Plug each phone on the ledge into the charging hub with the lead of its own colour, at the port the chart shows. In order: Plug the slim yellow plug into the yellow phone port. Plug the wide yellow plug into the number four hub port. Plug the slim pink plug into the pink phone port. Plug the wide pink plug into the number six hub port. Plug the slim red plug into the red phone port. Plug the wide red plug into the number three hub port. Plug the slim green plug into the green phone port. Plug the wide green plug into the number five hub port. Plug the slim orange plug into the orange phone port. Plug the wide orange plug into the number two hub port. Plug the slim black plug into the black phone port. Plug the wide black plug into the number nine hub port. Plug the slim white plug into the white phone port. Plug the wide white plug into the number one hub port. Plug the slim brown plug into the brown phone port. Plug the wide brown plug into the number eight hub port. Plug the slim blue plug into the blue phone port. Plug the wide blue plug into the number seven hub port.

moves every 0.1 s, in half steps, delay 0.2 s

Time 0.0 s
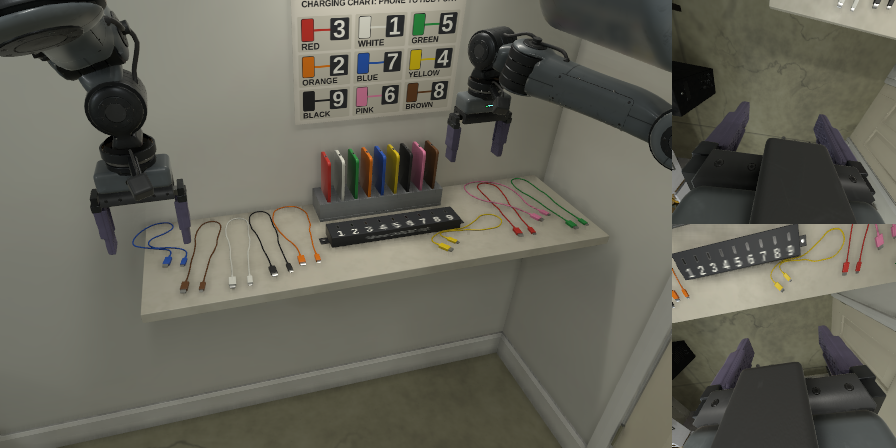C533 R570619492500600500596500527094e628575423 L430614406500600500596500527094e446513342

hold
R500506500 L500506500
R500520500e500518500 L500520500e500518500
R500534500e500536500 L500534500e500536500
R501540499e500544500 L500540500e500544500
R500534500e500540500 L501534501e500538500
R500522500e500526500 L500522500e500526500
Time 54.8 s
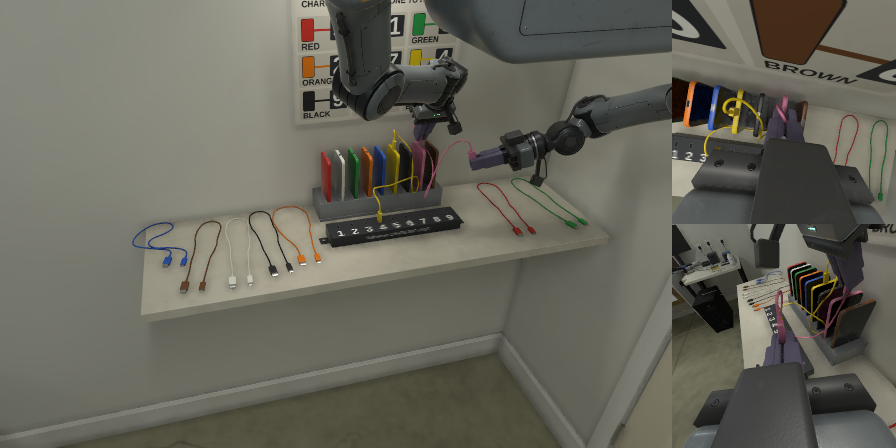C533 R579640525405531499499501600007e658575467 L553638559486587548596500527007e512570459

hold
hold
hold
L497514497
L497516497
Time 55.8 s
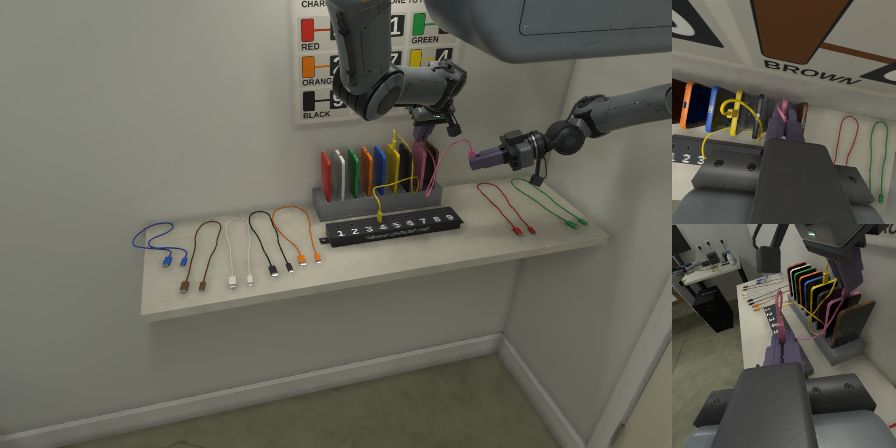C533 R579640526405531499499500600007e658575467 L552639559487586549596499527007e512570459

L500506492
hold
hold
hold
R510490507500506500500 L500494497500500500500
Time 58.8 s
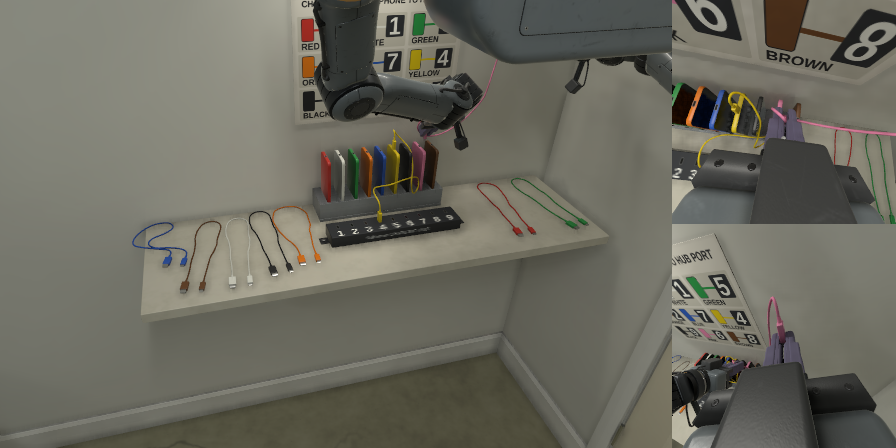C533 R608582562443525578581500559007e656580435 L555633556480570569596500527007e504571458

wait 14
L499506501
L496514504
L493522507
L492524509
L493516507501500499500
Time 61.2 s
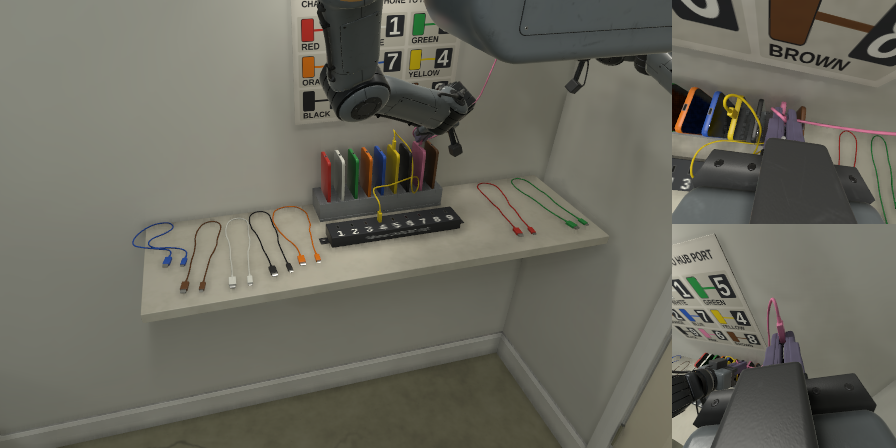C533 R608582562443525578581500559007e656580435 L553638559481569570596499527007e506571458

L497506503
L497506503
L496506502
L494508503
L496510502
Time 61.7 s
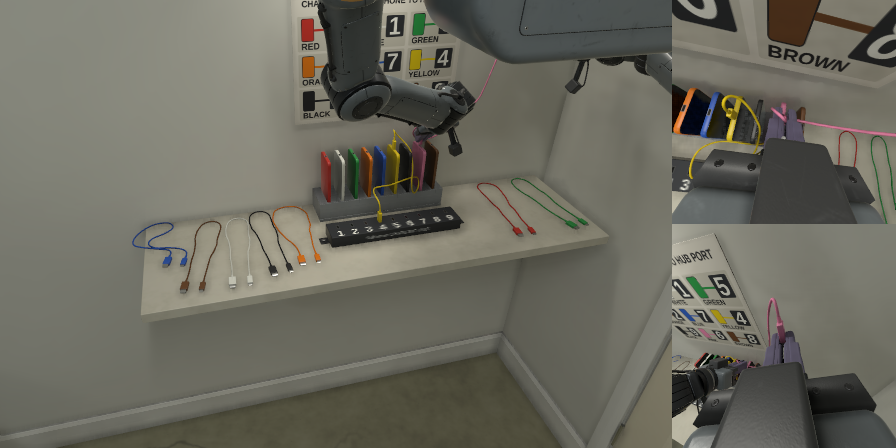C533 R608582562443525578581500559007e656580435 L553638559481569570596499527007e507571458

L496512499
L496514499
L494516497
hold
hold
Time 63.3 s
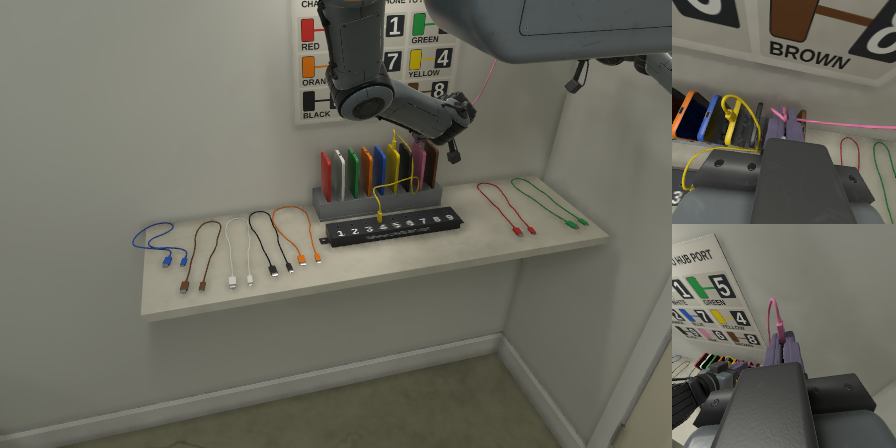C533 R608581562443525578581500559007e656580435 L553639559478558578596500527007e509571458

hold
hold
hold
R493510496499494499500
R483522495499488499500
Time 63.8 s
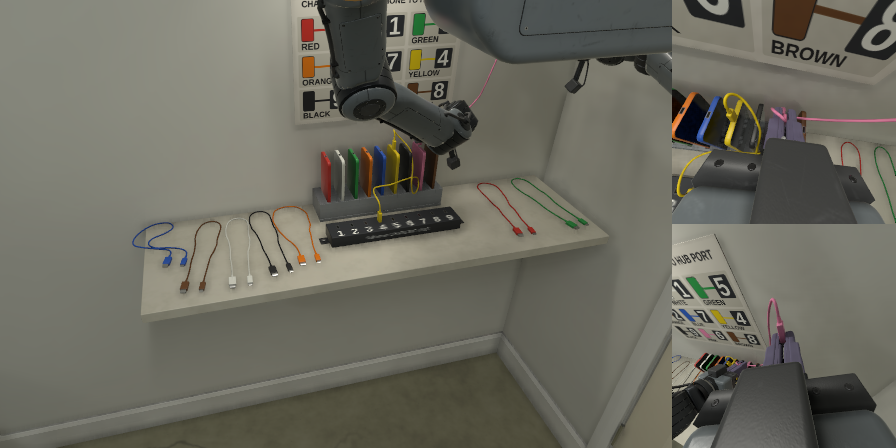C533 R608581562443525578581500559007e656580435 L552639559478555580596500527007e510571458

R471536493499480499500
R460550487499472499500
R456556486499468499500
R454556485499466499500
R457558485498466496500
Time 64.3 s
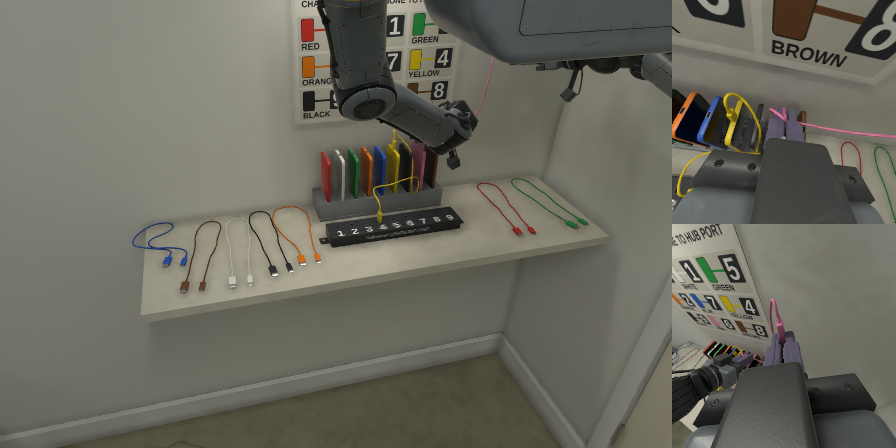C533 R601591560430527567569500572007e659579441 L552639559477555580596500527007e510571458

R457558485498466496500
R454558485497466497500
R456558483497466497500
R458556483497466497500
R463552484497468497500
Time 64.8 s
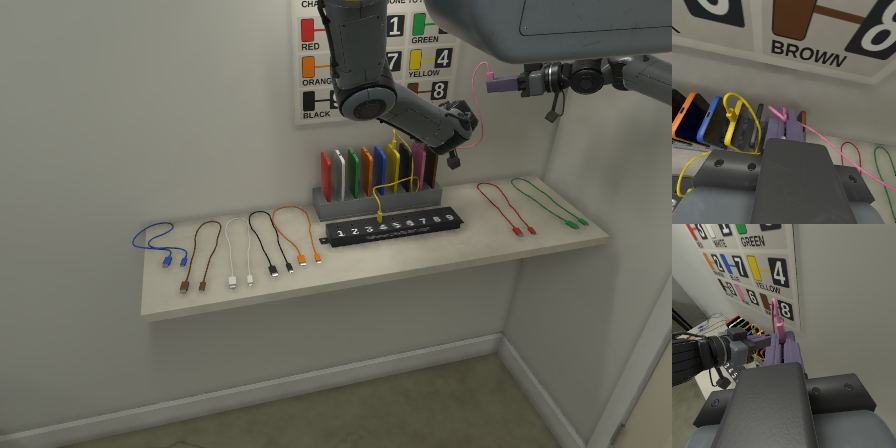C533 R588606556413529540542499591007e661576457 L552639559477555580596500527007e510571458

R470540488499476499500
R481528491499486499500
R491514495499494499500
hold
hold
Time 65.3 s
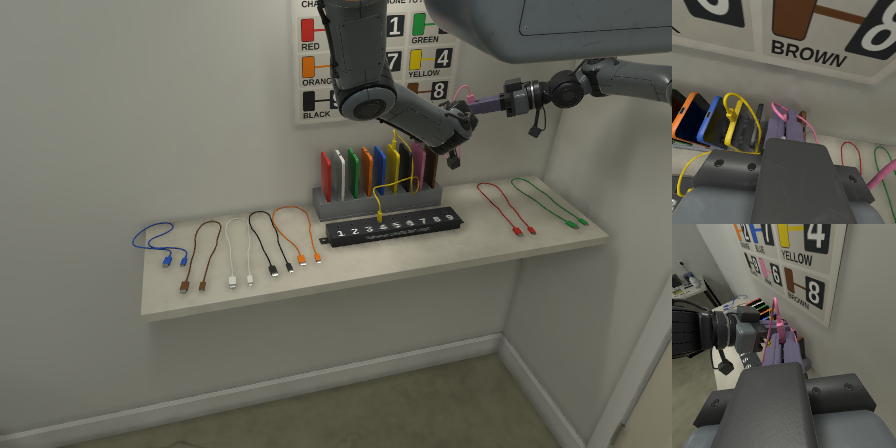C533 R580617553407531520521501598007e659574470 L552639559477555580596500527007e510571458

hold
hold
hold
hold
L500506497
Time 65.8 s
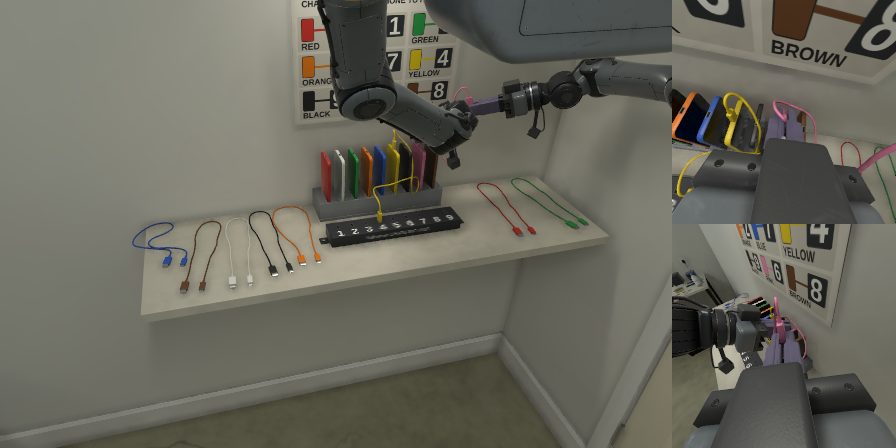C533 R580617553407531520521501598007e659574470 L552639559478555580596500527007e510571458

L500502497500500500500
L501500499
L500498500501500501500
L500498503
L499498504
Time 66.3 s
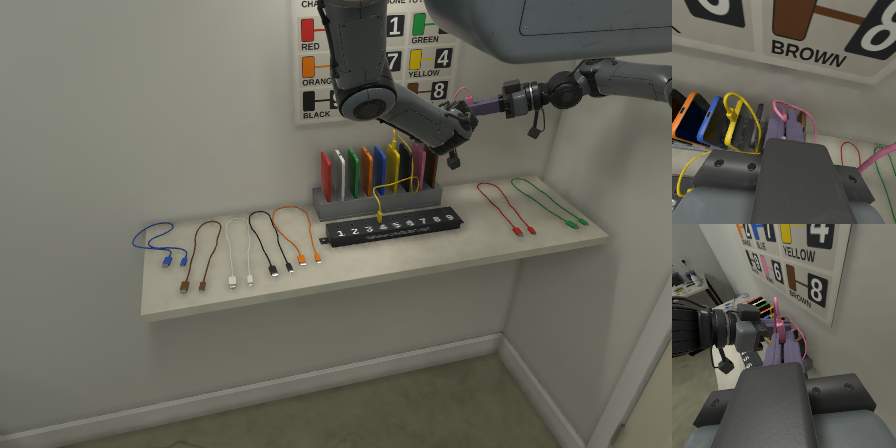C533 R580617553407531520521501598007e659574470 L552639559477555581596500527007e510571458

hold
hold
L500502500
L500504500
hold
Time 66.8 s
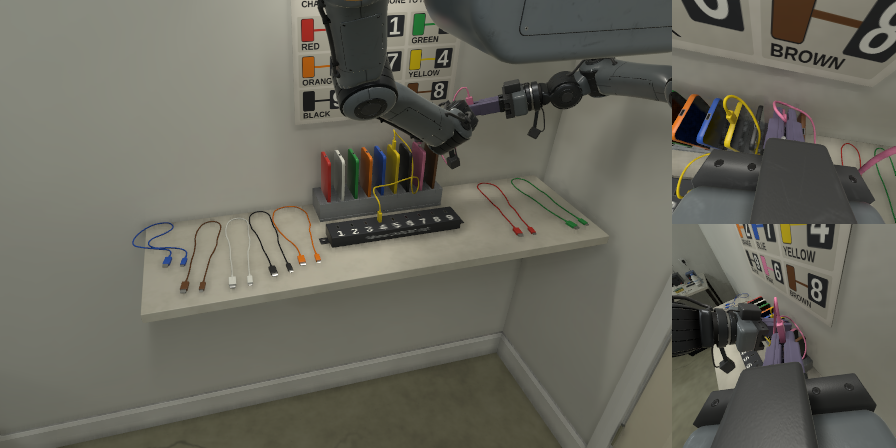C533 R580617553407531520521501598007e659574470 L552638560477555581596500527007e510570459

L500504500
hold
hold
L499504499
L500506497
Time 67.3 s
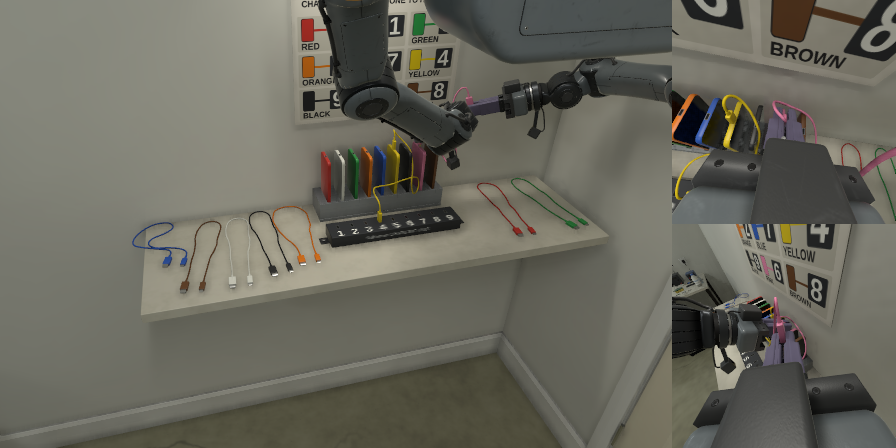C533 R580617553407531520521501598007e659574470 L552639560477554581596500527007e511570458

L500508497
L498510496
L498512496499500499500
L498512496
hold
L500510494
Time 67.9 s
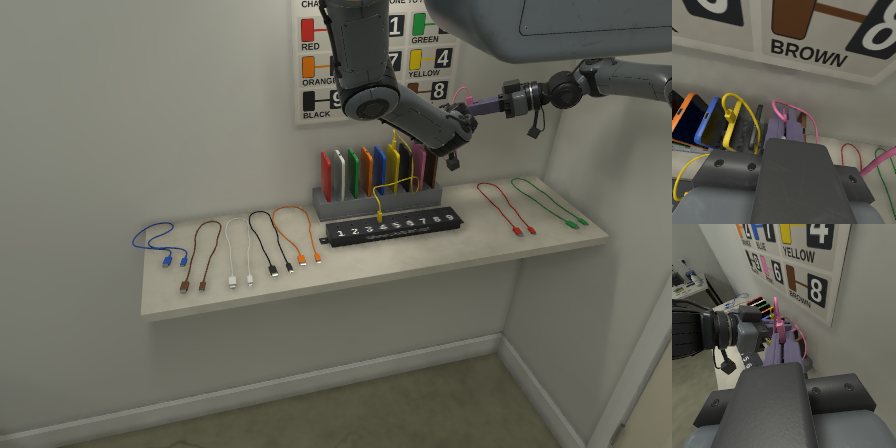C533 R580617553407531520521501598007e659574470 L552640560477554581596499527007e511571458

hold
hold
L498512496
L497514494
hold
L498512493
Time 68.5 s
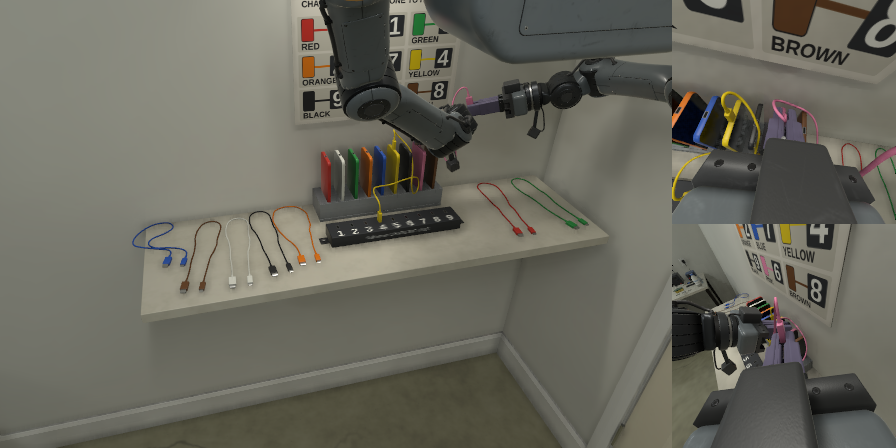C533 R580617553407531520521501598007e659574470 L552640560477554581596499527007e512571458

L500514494
L500514494
L497514494
hold
L498510496
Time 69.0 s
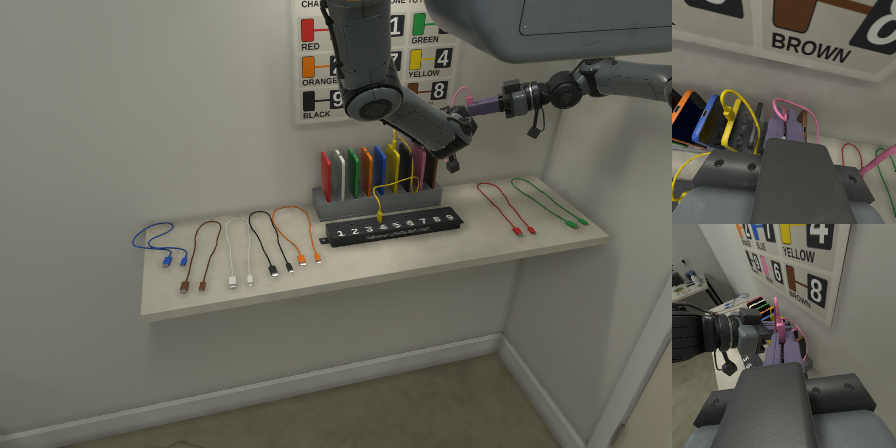C533 R580617553407531520521501598007e659574470 L552641560477554581596499527007e512571458

L497508497
L499504499
L499502499
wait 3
L500502500500500500515
hold
hold
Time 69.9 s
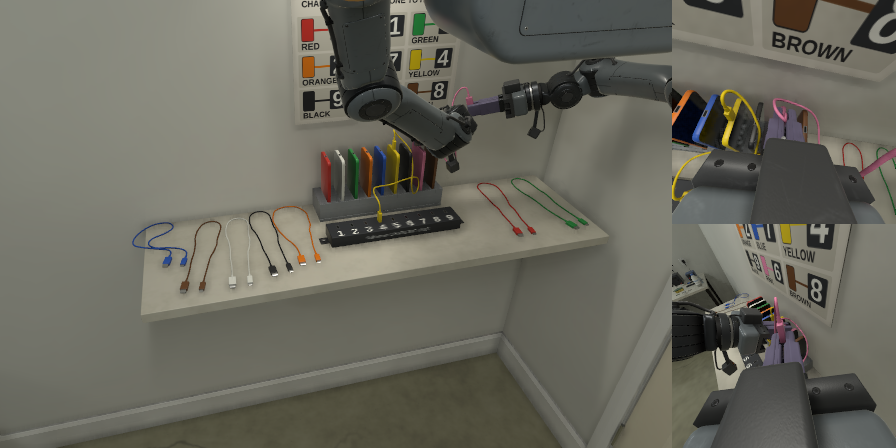C533 R580617553407531520521501598007e659574470 L552641560477554581596500527007e512571458

hold
hold
hold
R500506494500498500500 L501494493e486500503
R499514483500496500500 L505486480
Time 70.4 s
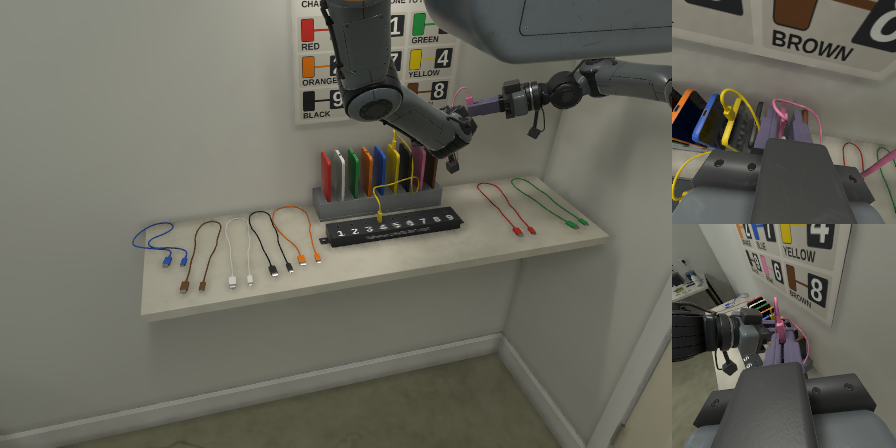C533 R580617553407531520521501598007e659574470 L552641560477554581596500527022e512571458

R499526466500492500500 L510480463494502500500
R499542448500488500500 L518474446487506499500
R499552436500484500500 L519474438481512496500
R496556431500482500500 L518478440474514495500
R497558429500484500500 L519482447472520495500
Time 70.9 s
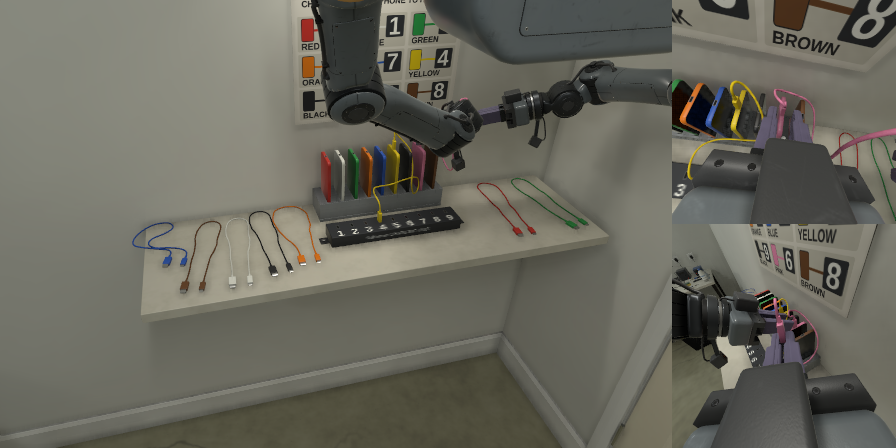C533 R580625544406531513514500599007e660574468 L555636550481560578597500524022e500573455

R500556432501484499500 L521484454474526495500
R499546442500486500500 L516486463481530496500
R497530462500490500500 L515488473489534498500e468512464
R498518479e490504502 L515490481494536497500
R500508492500498500500e493504499 L512492484496536496500
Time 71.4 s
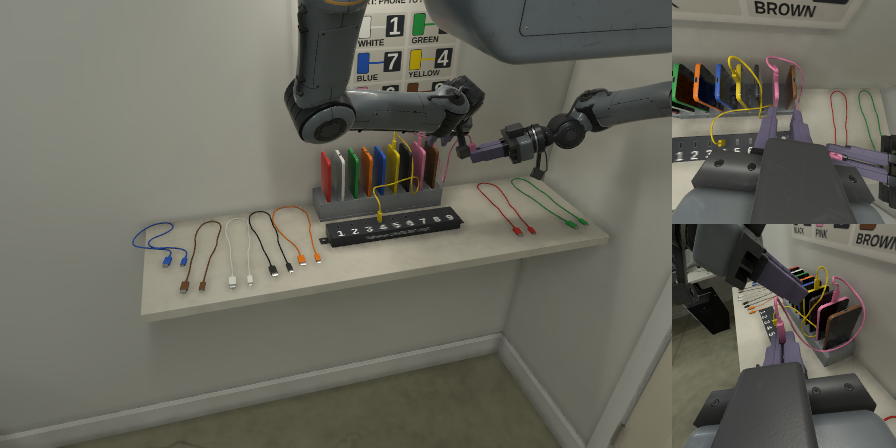C533 R579639527405531500500500600007e659574468 L560631537500576566600500501022e489577446

L511494485497536497500
R501500501 L512494490500536497500
L511496491501536496500
L508496491501536496500
L508496491500536497500
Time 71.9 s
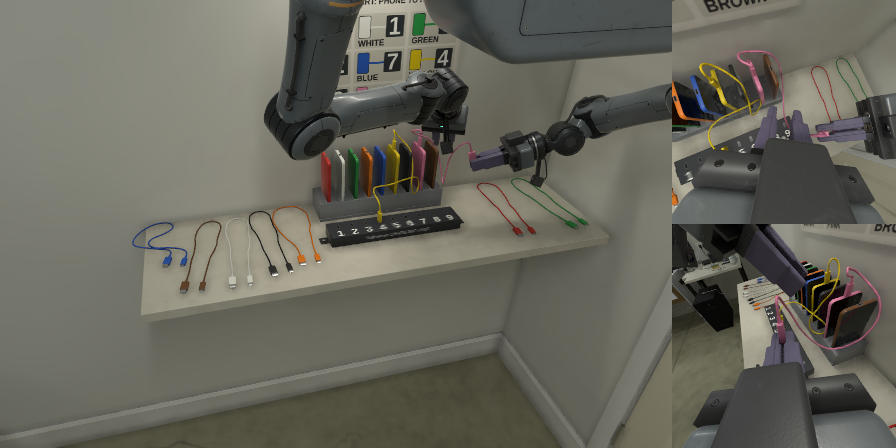C533 R579640525405531498498500600007e658575468 L564629533523577560594497467022e484580438

L510496493501536496500
L508496494503536497500
L507496493503536497500
L508496494504536496500
L508498494504536496500
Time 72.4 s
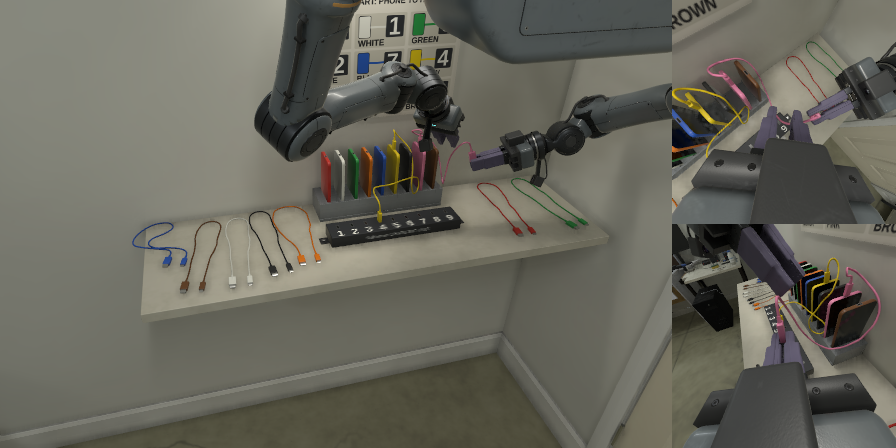C533 R579640525405531498498500600007e658575467 L566628531544575549577496437022e481578439

L508498494503534497500
L507496493503536497500
L508496491504536496500
L507498493504536496500
L508500491503536497500
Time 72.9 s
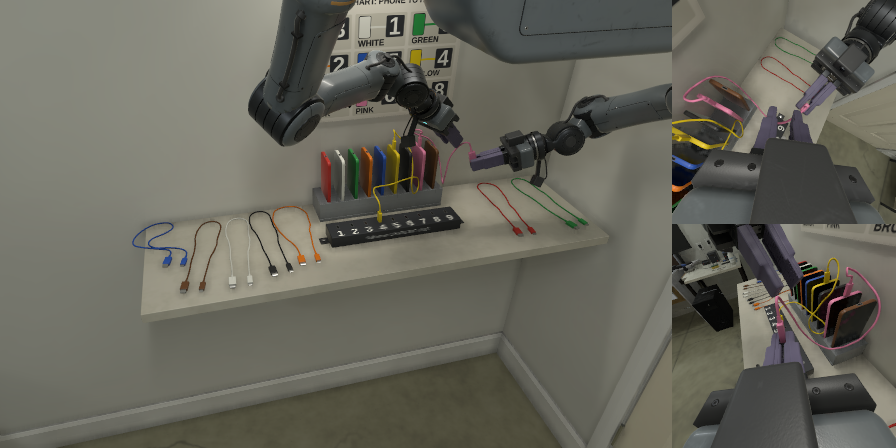C533 R579640525405531498498500600007e658575467 L568627529561571534551496414022e479574447

L510498493503536497500
L510500493503536497500
L511502491503536497500
L515506492503532497500
L522514494503526497500
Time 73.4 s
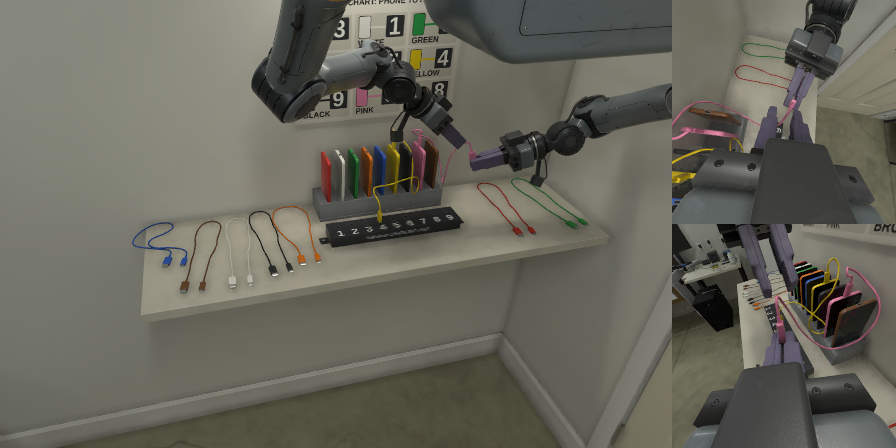C533 R579640525405531498498500600007e658575467 L571627526572568513519498402022e481568458

L527520495503518497500
L528524499501508499500
L524522501
L520518499
L511512500
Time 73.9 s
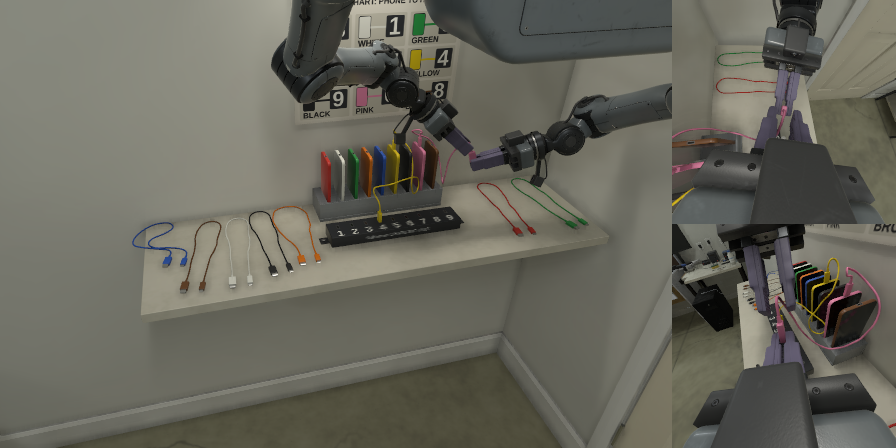C533 R579640525405531498498500600007e658575468 L578632525575566501502500400022e489565464

L506506500
hold
hold
L500500500500500500479
hold
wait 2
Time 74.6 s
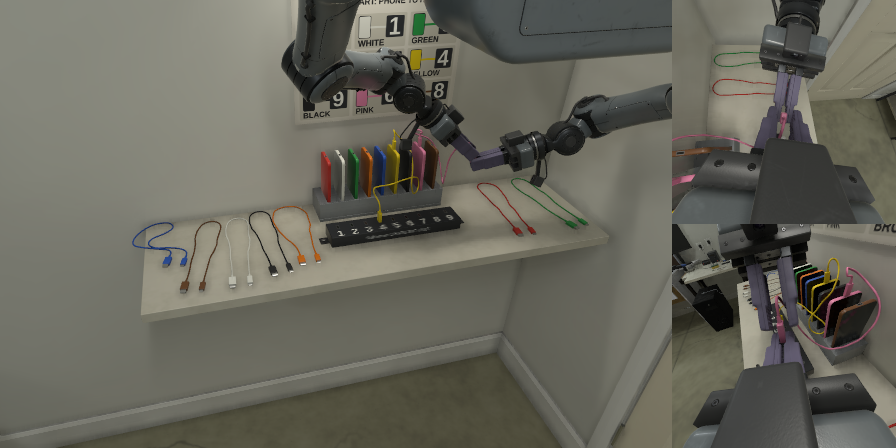C533 R579640525405531498498500600007e658575468 L579634525575566502502500400022e491565464

hold
hold
hold
hold
R500500500500500500519
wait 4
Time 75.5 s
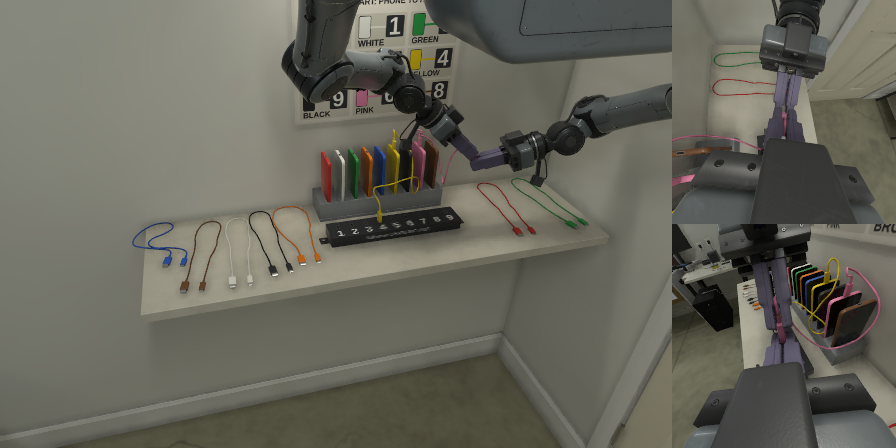C533 R579640525405531498498500600012e658575468 L579634525575567502502500400007e491565464

hold
R508498500500500500494
R524492501
R541492503498504496500 L499500499499496501500
R552500502491512489500 L496500499499490501500
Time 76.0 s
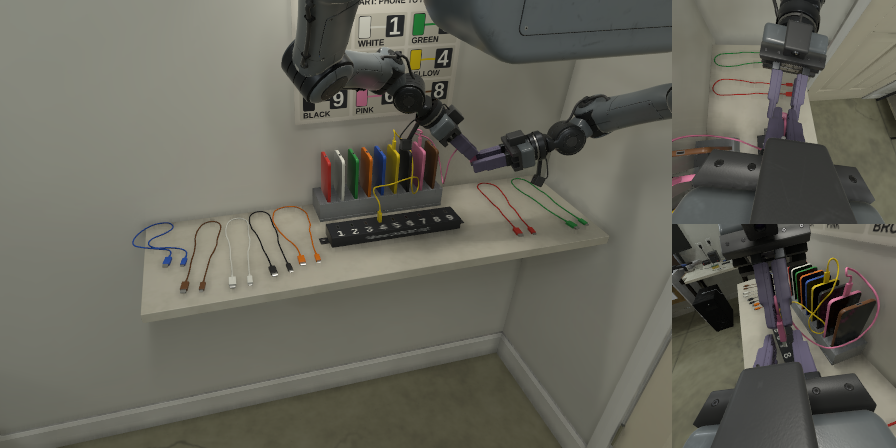C533 R582639525405531498498500600022e660574467 L579634525575567502502500400007e491565464

R550510500487520485500 L488502495499482501500
R538518500484522482500 L483504492497472503500
R527524500484524479500 L478504491496466504500
R523526502484524479500 L476502494497464503500
R521526501484524479500 L476502491497462503500
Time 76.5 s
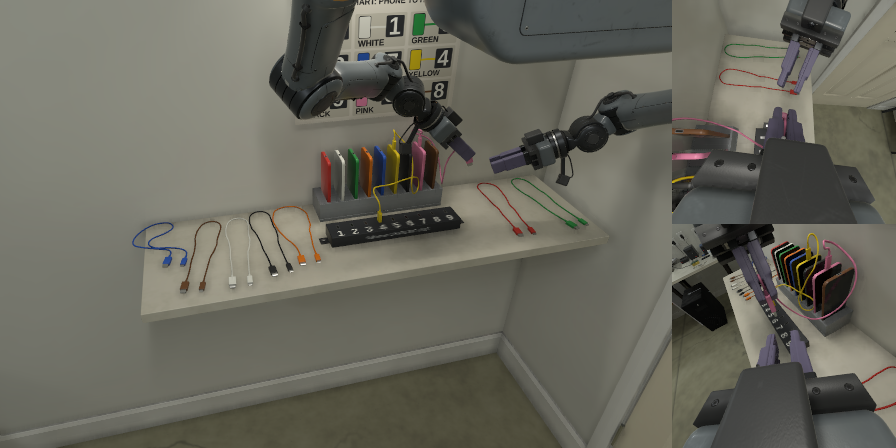C533 R593643526412546509516511598020e667573456 L576634524571569515522498403007e485571454

R523524502484524479500 L476502491496462502500
R524524501484524479500 L477502492496462502500
R524526501484524479500 L476502491496464504500e483516451
R524526501484524479500 L476504488496464504500
R523526499484524479500 L476504491496464504500
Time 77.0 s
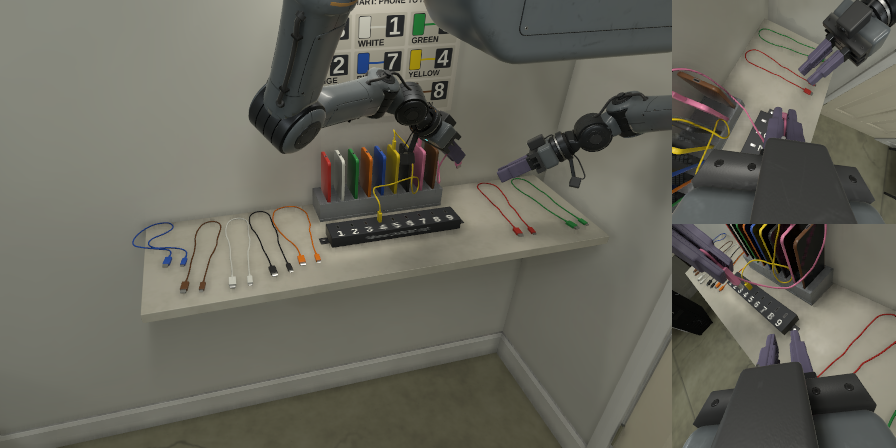C533 R600650526427566520543521588020e667574447 L568635521558572537558496418007e479578439

R524526498484524479500 L474504490496462504500
R525524499484524479500 L474502490497462503500
R525524499484524479500 L474504490496462504500
R524524498484524479500 L474504490496464504500
R524524498484524479500 L474504490496464504500
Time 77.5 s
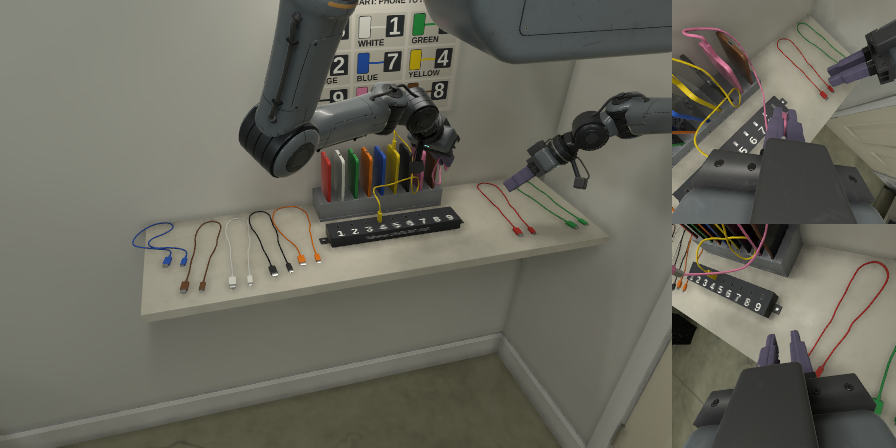C533 R607657525445580523564523573020e666575443 L562636519541576551581495442007e478582426

R523524496482524478500 L473506491496462504500
R524524498482524478500 L474508490496462504500
R525522499484524479500 L473510491496464504500
R525524496484524479500 L473514491496464504500
R524524495484522479500 L474518492496462504500
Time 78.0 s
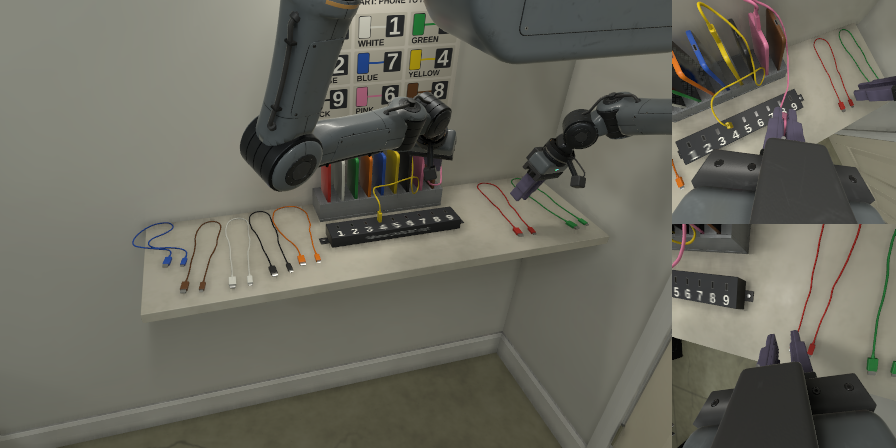C533 R613663525467593519583519552020e663577444 L554638516519579558596496473007e479583421

R524522495482522478500 L474522495496462504500
R527520495482524478500 L474528498493464505500e518500528
R524520495484524479500 L476542505492466503500
R524520495485522481500 L479564516490466502500
R521518495487518482500 L485576522492472500500
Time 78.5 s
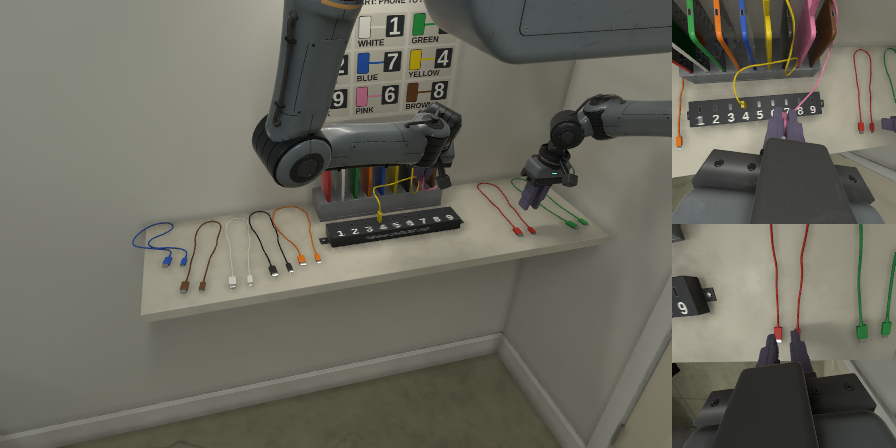C533 R620669523489599508595508530020e657580449 L547645515496583556600499508007e484583426

R514512497490514488500 L491578524492478500500
R507508498493510493500 L492564520493484499500
L496540513496492499500
L497522506497496500500
R499500499
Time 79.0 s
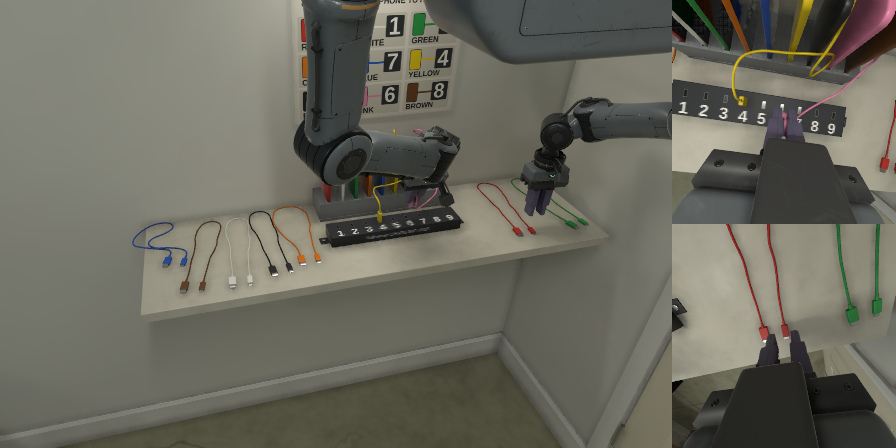C533 R624672523500600500598500518020e653581452 L544663521486586549596500526007e499585430

hold
hold
hold
hold
R501508493 L500508500
R504516484 L499518501500500497500
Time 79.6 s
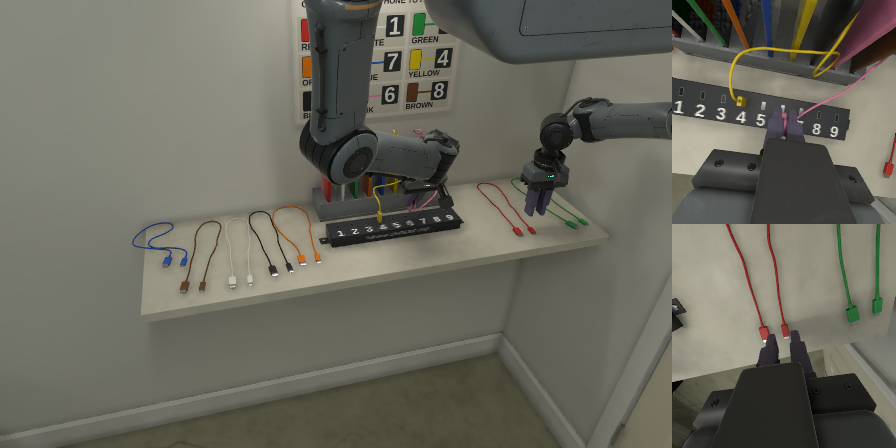C533 R624672522500600500598500518020e653581452 L544664521486587548596501527007e500585430

R506530473 L499524504
R506540467501500499500 L497526506
R505538477 L496516510
R504532490 L498506511
R501524499500500500500 L499502510
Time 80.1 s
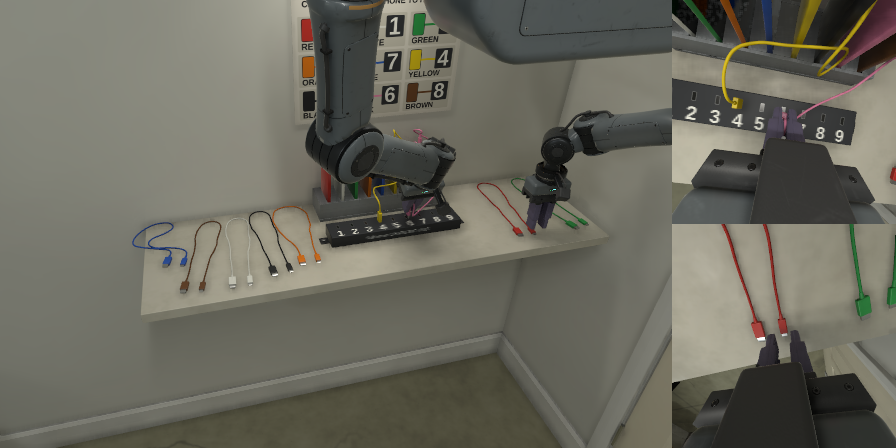C533 R625681516500600500598500518020e655580449 L544670522487587548596500527007e503584431

R500518500500500500480 L500504503
R499510499 L499504499
L499504501
hold
hold
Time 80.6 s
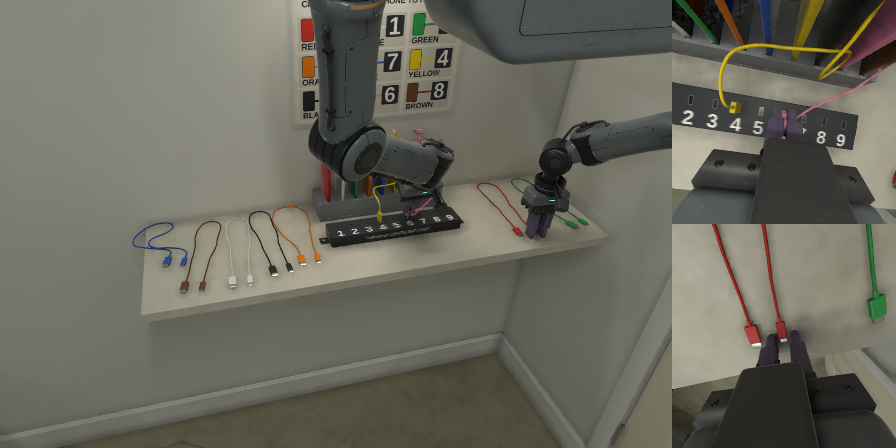C533 R625685516500600501598500518016e655581450 L543671523487587548596499527007e503584432

L499502504
hold
L497502506
hold
L499504501
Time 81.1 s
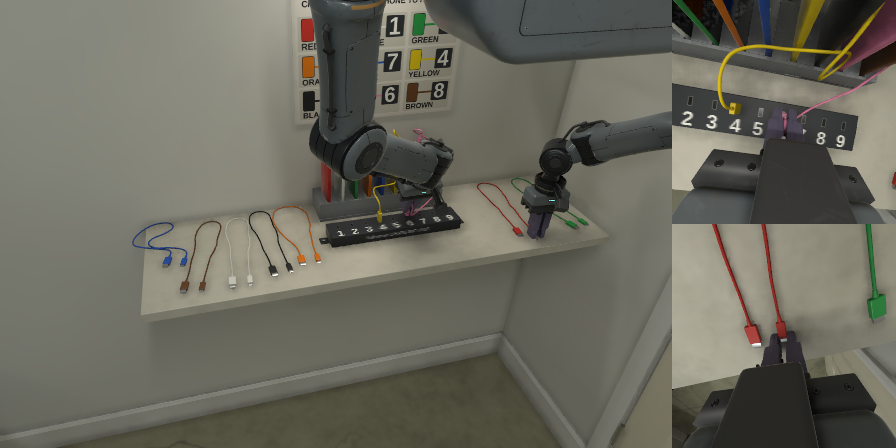C533 R625685516500600501598500518011e655581450 L543671524487587548596499527007e504584432

L497508500
L497510497
L497510497
L497510497
hold
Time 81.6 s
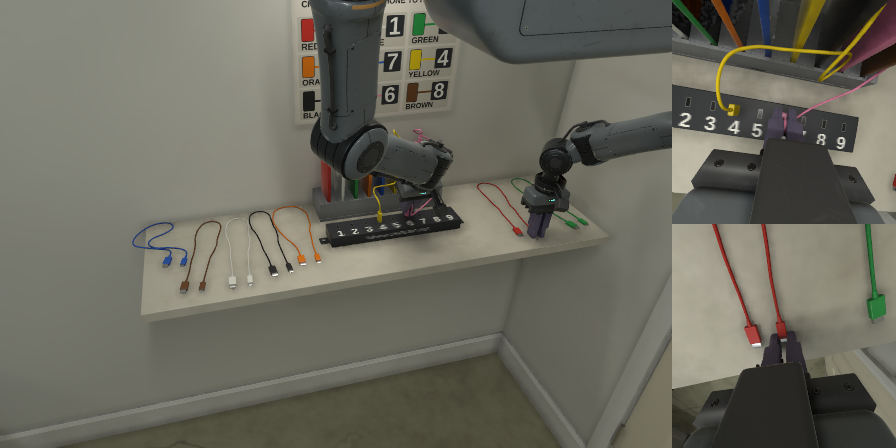C533 R625685516500600501598500518011e655581450 L543672524487587548596499527007e504584432

R500500500
hold
L497508497
R500500500 L497512497
L497516497
L497518497
L497518497
hold
